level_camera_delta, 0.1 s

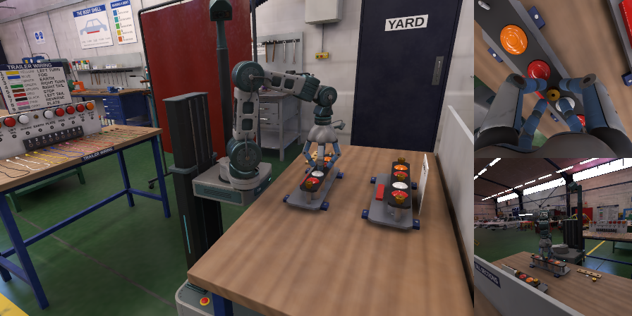R 300 414 994, 0 100 0, -34 0 -94, 40, tips 0 -29 157, 29 0 157, 0 30 158, -29 0 157. Base. Camera 524, -2 35 94, 100 7 0

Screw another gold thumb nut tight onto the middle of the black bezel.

R500500500500443500499t500500500i500500500m500500499r500500500 B500500500
